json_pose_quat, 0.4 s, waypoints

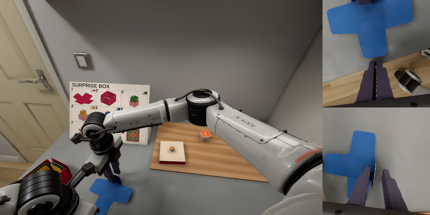R 483 -25 40, 0 0 -100, 69 -72 0, 26. L 384 78 15, 7 -7 -100, -72 -69 0, 3. Base. Camera 147 -44 550, 72 -41 -56, -50 -87 0
{"right": {"position": [0.483, -0.025, 0.040], "rotation": [0.000, -0.928, -0.373, 0.000], "gripper": 0.026}, "left": {"position": [0.384, 0.078, 0.015], "rotation": [0.020, 0.919, -0.392, 0.045], "gripper": 0.003}, "base": [0.000, 0.000, 0.000]}

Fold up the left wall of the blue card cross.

{"right": {"position": [0.488, -0.030, 0.011], "rotation": [0.000, -0.927, -0.375, 0.000]}, "left": {"position": [0.392, 0.069, 0.013], "rotation": [0.021, 0.918, -0.392, 0.053], "gripper": 0.006}}
